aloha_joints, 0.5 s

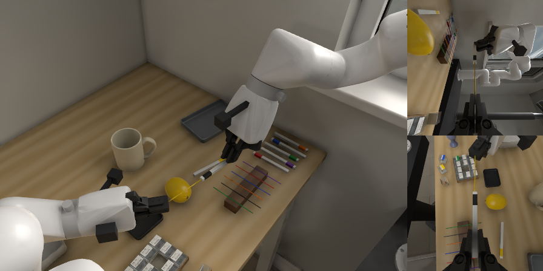R joints 37 0 -22 127 38 52 -99, 494 -115 938, 0 50 -87, 100 1 0, 9. L joints -1 44 2 95 66 108 -53, 502 93 914, -50 -87 0, -1 0 100, 1. Camera 146 289 1511, 53 -48 -70, -66 -75 2
[-0.021, 0.765, 0.027, 1.659, 1.151, 1.889, -0.922, 0.01, 0.649, 0.002, -0.376, 2.209, 0.667, 0.901, -1.721, 0.10]

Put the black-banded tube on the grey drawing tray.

[0.053, 0.774, 0.072, 1.651, 1.221, 1.798, -0.887, 0.00, 0.648, 0.001, -0.376, 2.209, 0.667, 0.901, -1.721, 0.00]
